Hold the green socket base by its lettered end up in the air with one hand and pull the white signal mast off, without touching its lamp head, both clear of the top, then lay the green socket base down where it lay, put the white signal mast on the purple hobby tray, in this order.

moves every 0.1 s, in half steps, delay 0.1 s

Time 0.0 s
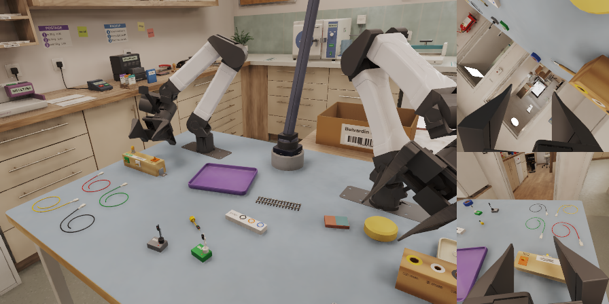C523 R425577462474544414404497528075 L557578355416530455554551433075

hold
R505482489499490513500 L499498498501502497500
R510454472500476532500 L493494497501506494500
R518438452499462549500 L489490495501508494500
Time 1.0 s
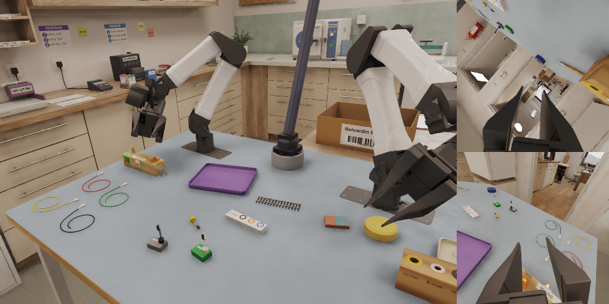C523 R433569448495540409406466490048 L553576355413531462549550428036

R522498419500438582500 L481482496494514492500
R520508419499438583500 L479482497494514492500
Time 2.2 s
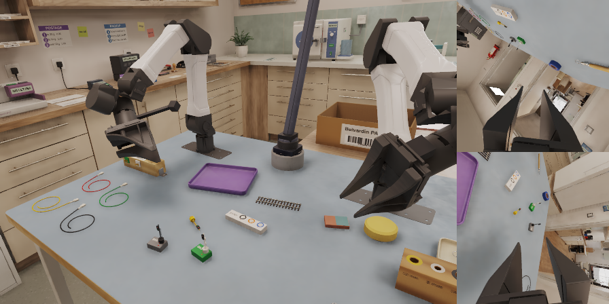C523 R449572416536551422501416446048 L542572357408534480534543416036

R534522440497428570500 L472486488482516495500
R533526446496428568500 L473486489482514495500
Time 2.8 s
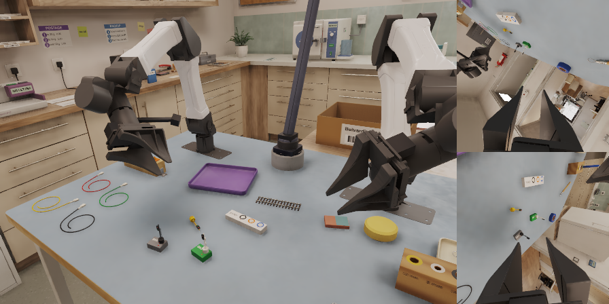C523 R457573400544564437560426468048 L536571358407535490524539411036

R528536452494424565500 L472484490483514497500
R527540458494424565500 L476486490485512496500
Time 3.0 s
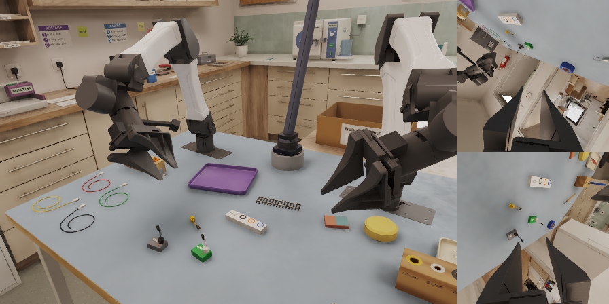C523 R461574394545569443577438485048 L534570359407535494520537409036

R526542460492422563500 L479486490486510497500
R524544464491422562500 L479486490486510497500
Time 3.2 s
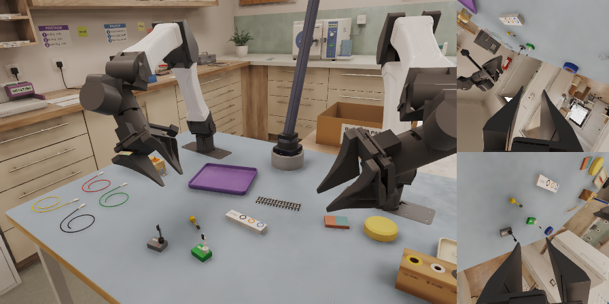C523 R464575390544573448586449501048 L532570359406535496517536408036

R523542463490420560500 L479488495489510498500
R520542462489420558500 L479488495489510498500
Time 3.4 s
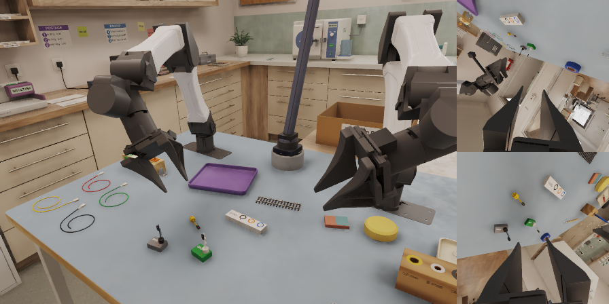C523 R467577386543577453590460517048 L531569360406535498515534407036

R520540462491420557500 L479488495491510497500
R517542464490422553500 L481488496491508497500
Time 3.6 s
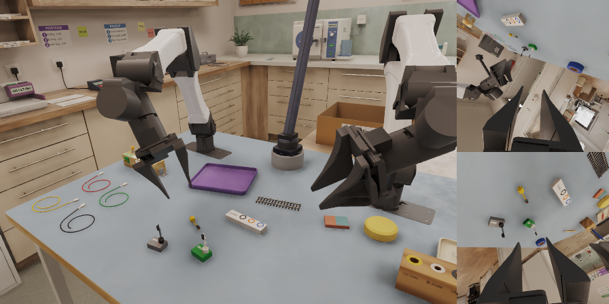C523 R469579383541580457590472534048 L530569360406535500513534407036

R514544471492428549500 L480490499491508497500
R510544479492436542500 L481490501491508497500
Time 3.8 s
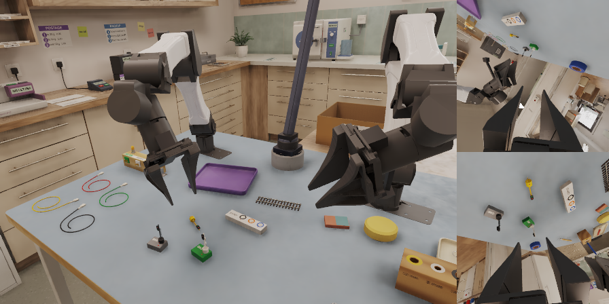C523 R471580379539583461585484550048 L528568360407536501511533406036

R504544485495446535500 L481492501491510497500
R500536490498458528500 L483490497
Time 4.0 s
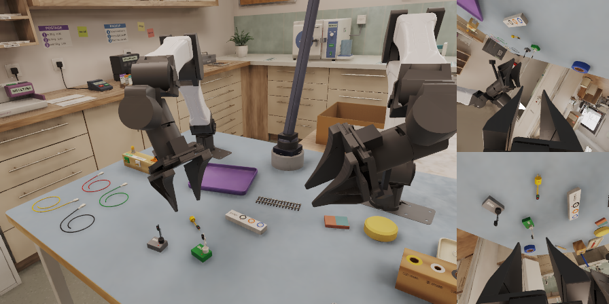C523 R473582378537585463580491559048 L527568361407536503510532406036

hold
hold
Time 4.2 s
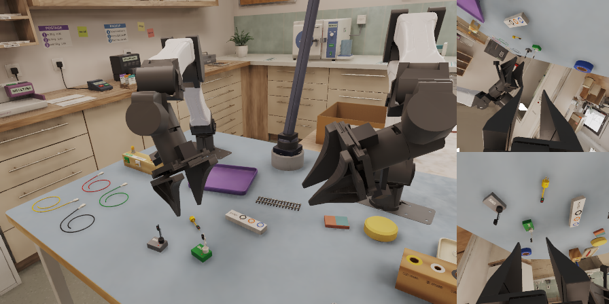C523 R473585377535587466573497569048 L526568362407536505507531405036

hold
R499514498502492506500
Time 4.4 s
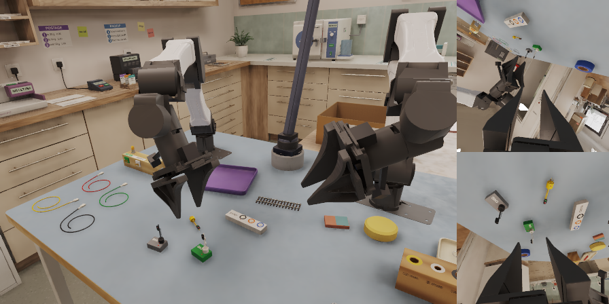C523 R473585377534588467570500571048 L526568362407536505507531405036

R510530493502494499500
R519550489501496494500
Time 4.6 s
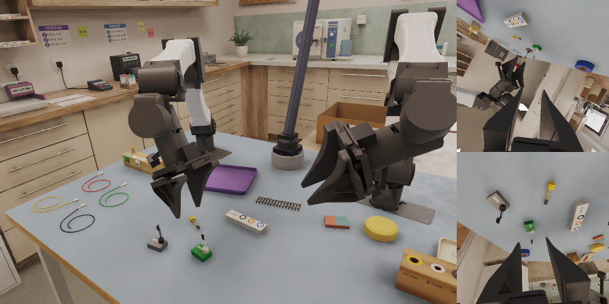C523 R473585377534588467569500572048 L526568362407536505507531405036

R524570486504498492500
R526588482506502491500
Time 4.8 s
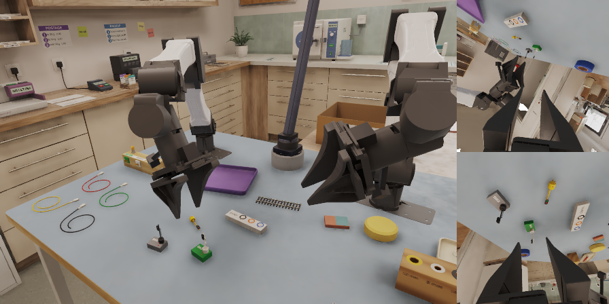C523 R473586376534588466569501572048 L526568362407536505507531405036

R526600482
R527600479506502491500
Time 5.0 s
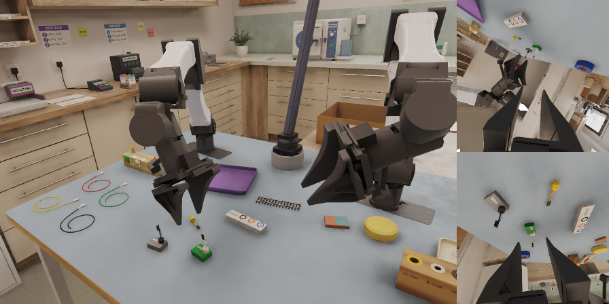C523 R473588375535588467569500572048 L526568362407536505507531405036

R524592479
R523580477
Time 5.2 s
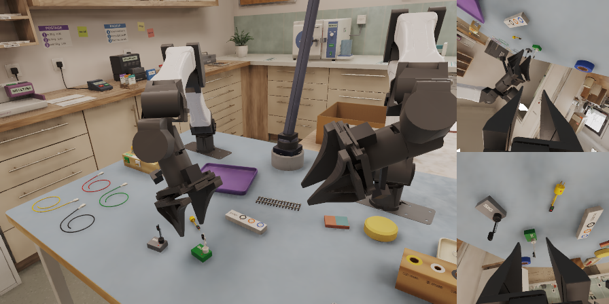C523 R474594374535588468570498572048 L526568362407536505507531405036

R519570478501502497500
R516564482500502500500
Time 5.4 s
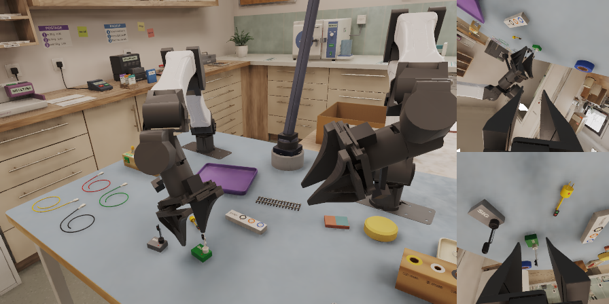C523 R475600372536588468570498571048 L526568362407536505507531405036

R514558485501502502500
R509552489502502503500
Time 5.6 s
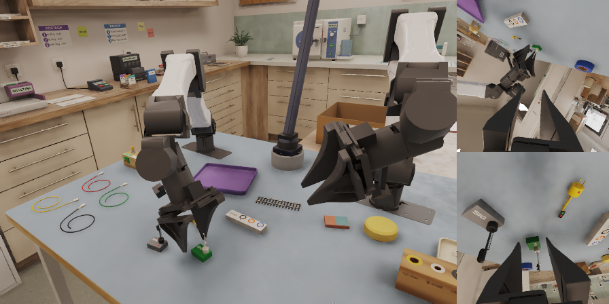C523 R476602371536587467570498571048 L526568362407536505507531405036

hold
R502538496
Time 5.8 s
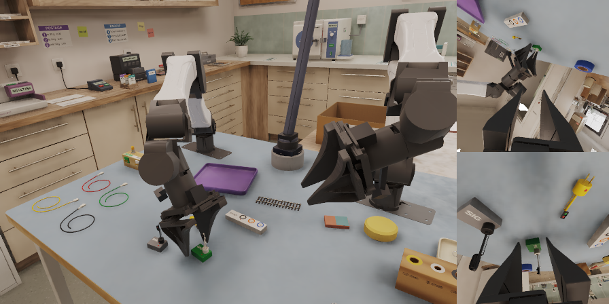C523 R476604370536587467570499571048 L526568362407536505507531405036

hold
hold
R501532497504502502460
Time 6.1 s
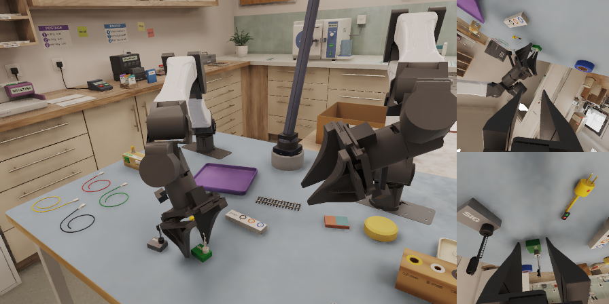C523 R476604370535587467570499571048 L526568362407536505507531405036

R501532497504502502460
R501532497504502502465
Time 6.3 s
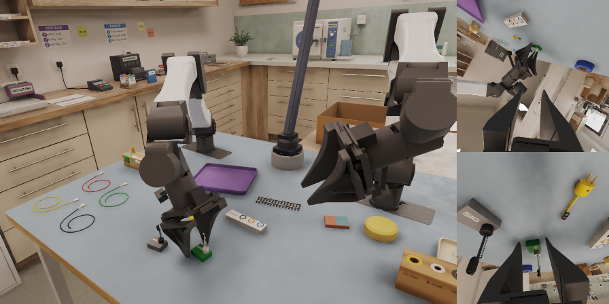C523 R476604370535587467570499571046 L526568362407536505507531405036

hold
hold
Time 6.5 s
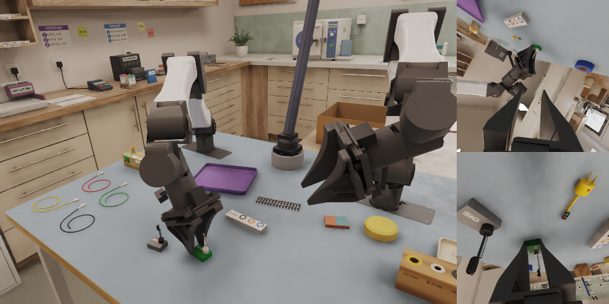C523 R476604370535587466570499571024 L526568362407536505507531405036

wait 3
R499492513503504498500 L482494502495510496500
R498450526499504491500 L467490513494520495500
R498416533492506488500 L449484525489530495500
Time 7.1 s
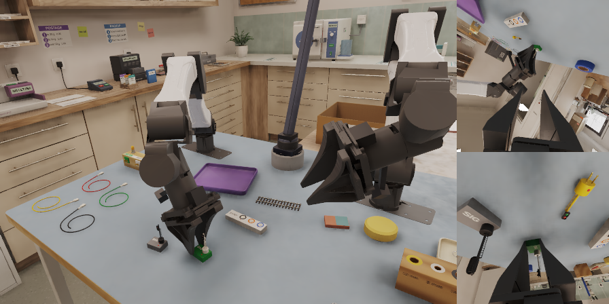C523 R476604370535587466570499571024 L525568362407536506506530405036

R501382540484506484500 L437478536485538496500
R503354554474508479500 L431476545482544498500
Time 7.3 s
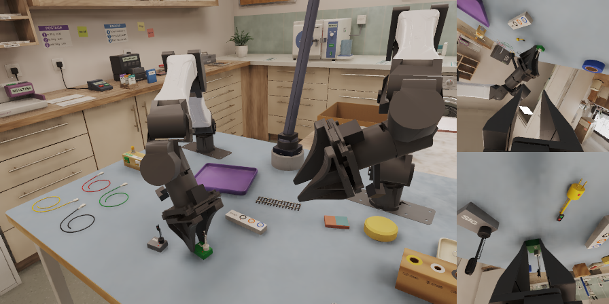C523 R476602373536587467571497570024 L521566364408537513499529404036

R505342567468510474500 L427476550480548499500
R505358586464510472500 L426480555478550500500
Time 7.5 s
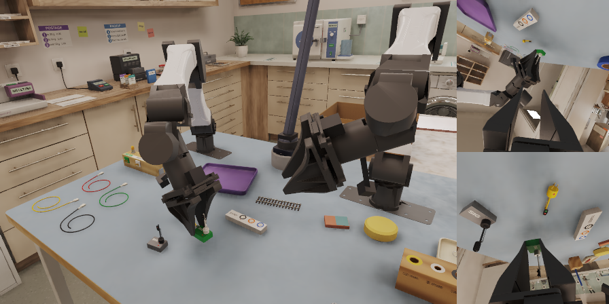C523 R476596376538586465571497570024 L517565367409537519491527404036

R508386601465510470500 L427484560478550500500
R510418607467510469500 L430488567479552502500
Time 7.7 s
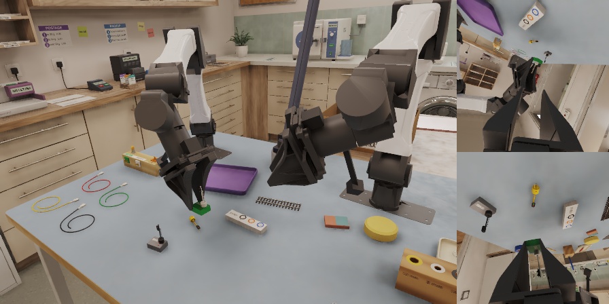C523 R475584384542580456573499568024 L511563372413538531476522405036

R511444609469508468500 L432488571478552503500
R512460599470508470500 L435488576480554506500
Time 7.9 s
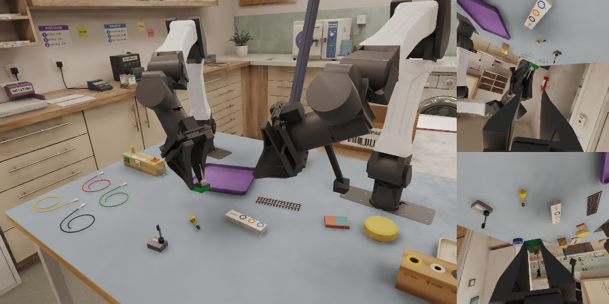C523 R476579393545575451575499566024 L505562378417539540464518408036

R514466587472506473500 L439490581484556509500
R513470569473504478500 L441494584485554510500
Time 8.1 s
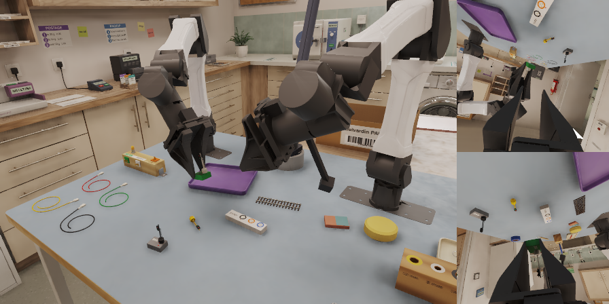C523 R476578400547571447576498565024 L502561382421539547455515412036

R513474551475502481500 L443500583488552511500
R510480529480502485500 L449506578489548512500
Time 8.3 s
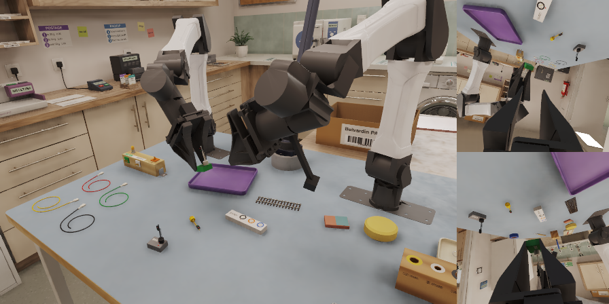C523 R477576408550565443577497564024 L496561389428540557442510419036

L457508568491544511500
R506488501 L464506554492536510500
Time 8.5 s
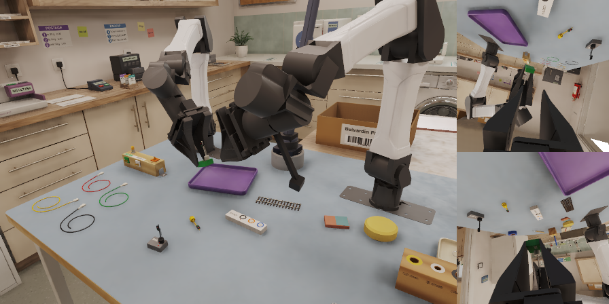C523 R477576411551562440577497563024 L493561393432540562435508424036

L472504541494530509500
L480500528497522509500
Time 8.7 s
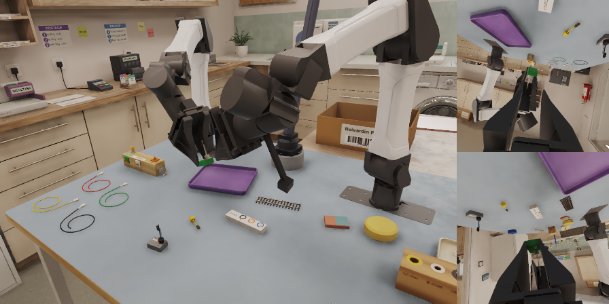C523 R477575411552560439577498563024 L490563398438541567428504431036

hold
hold
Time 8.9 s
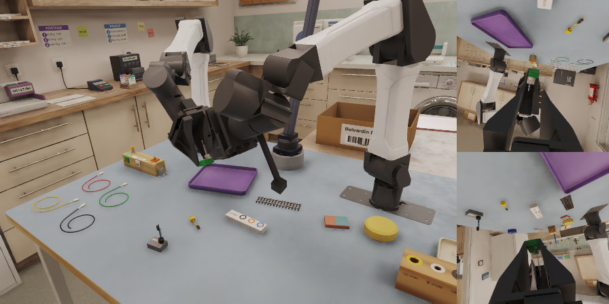C523 R477575411552560439577498563024 L489563400441541569425502434036

L494494509
L492496510502506503500
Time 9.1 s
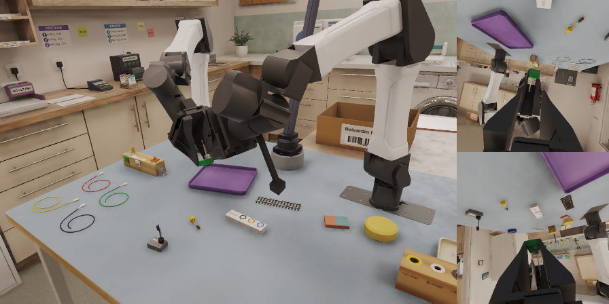C523 R477575411552560439577498563024 L489563400441541570424501435036

L489510512502502499500
L484526518501498494500
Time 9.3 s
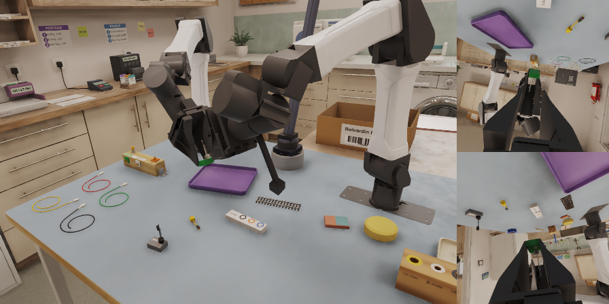C523 R477575411552560439577498563024 L489563400441541570424501435036

L475534527
L469542536503496493500
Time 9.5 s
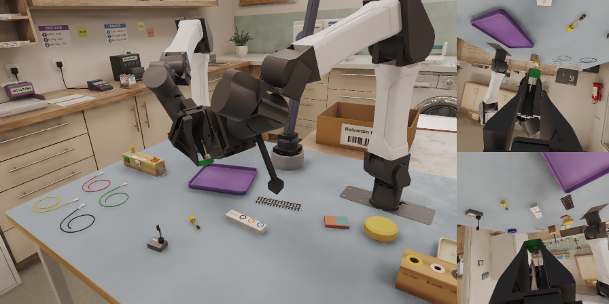C523 R477575411552560439577498563024 L488563401441541570423501436036

L467546537
L463542535
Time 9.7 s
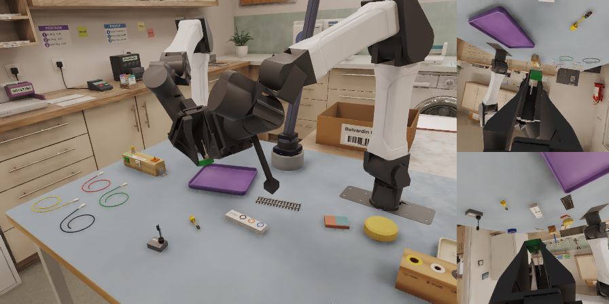C523 R477575411552560439577498563024 L487564403442540571423501436036

L464538529
L466534525501494497500
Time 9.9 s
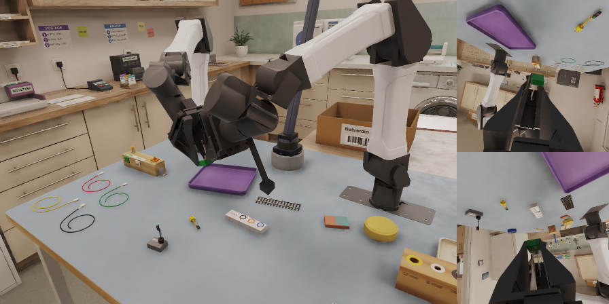C523 R477575411552560439577498563024 L485567406443540571423503436036

L473532521
L477530516
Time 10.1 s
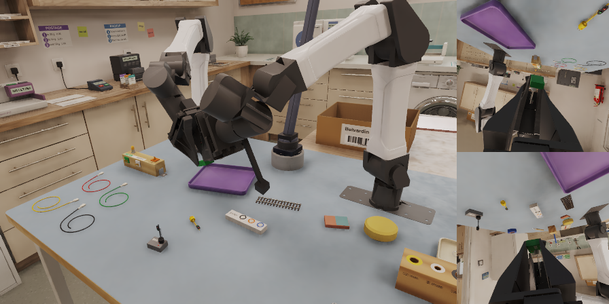C523 R477575411552560439577498563024 L483568409442540571423502436036

hold
L486524512
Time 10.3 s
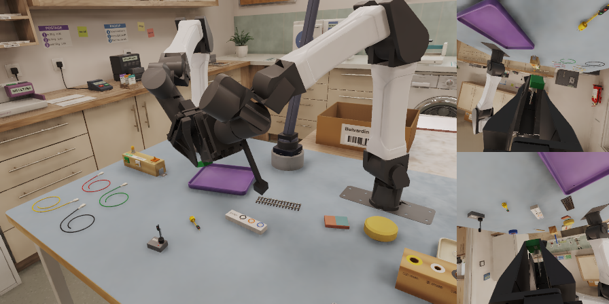C523 R477576411551560439578497562024 L481569409441540570424503435036

L491522511501500497500
hold
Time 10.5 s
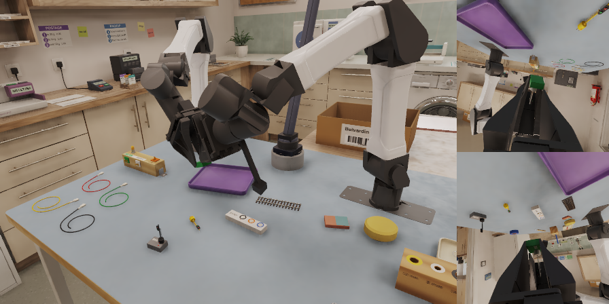C523 R476576411551560439578497562024 L481569409441540570425503434036

L492522510
L486512505501498497500
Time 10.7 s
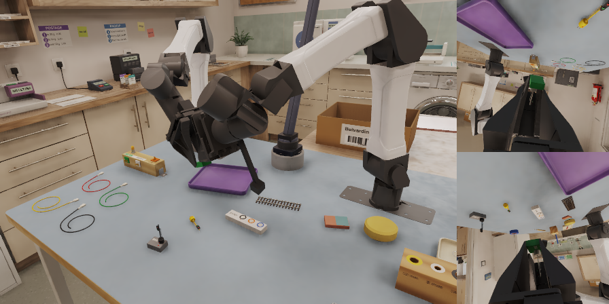C523 R476576411551560439578497562024 L480569410441540570424502435036

L479504502499496498500
L475502505
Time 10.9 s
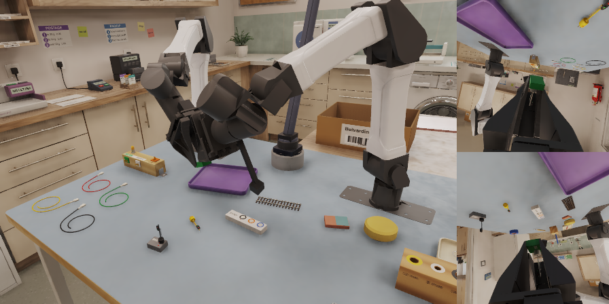C523 R476576411551560439578497562024 L480569410441540570424502435036

L473500506
L473498506
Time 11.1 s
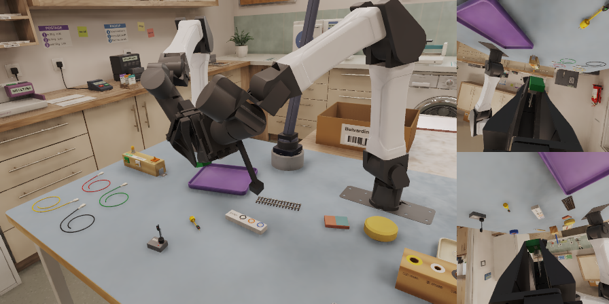C523 R476576411551560439578497562024 L479569411441540570424503435036

hold
hold
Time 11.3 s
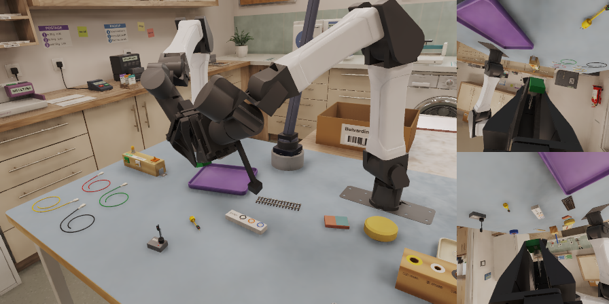C523 R476576411551560439578497562024 L479570412441541570424503435036

hold
L491482494499498506500
L499470491500500507500
